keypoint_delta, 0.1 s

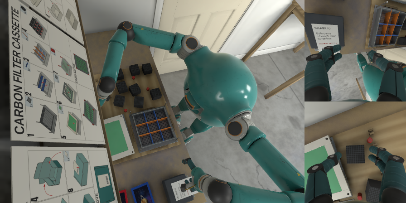R -206 923 367, -39 92 -9, -5 7 100, 67, tips 0 -43 145, 12 42 147, -12 41 147. L 245 818 44, -13 94 30, -28 -33 90, 67, tips 0 43 145, 12 -42 147, -12 -42 147. Base. Camera 1004, 10 91 41, 99 -11 0

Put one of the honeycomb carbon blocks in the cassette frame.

R500502500500500496500500504t500500500i500500500m500501500 L500500500501501496499499504t500500500i500500500m500500500 B500500500
